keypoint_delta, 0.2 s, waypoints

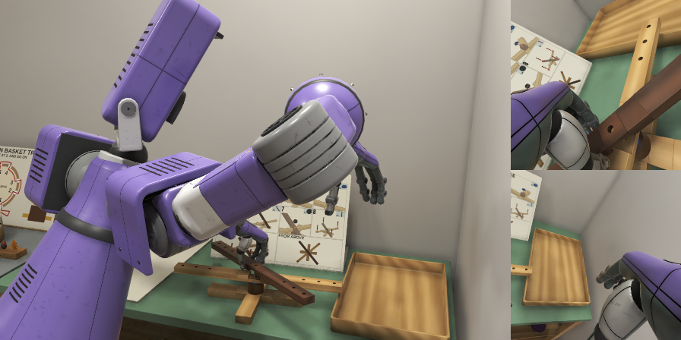R 182 318 935, 0 100 0, 76 0 65, 96, tips 15 -12 123, 21 106 124, 4 106 125, -13 107 122. L -10 609 1276, -10 99 8, -86 -4 -52, 26, tips 12 -24 124, 20 -65 125, 4 -65 125, -13 -65 122. Base. Camera 699, 0 26 97, 100 0 0

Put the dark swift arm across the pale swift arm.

R500500500 L501498497509500514483499497t501468489i500516495m501509497r500504499 B500500500
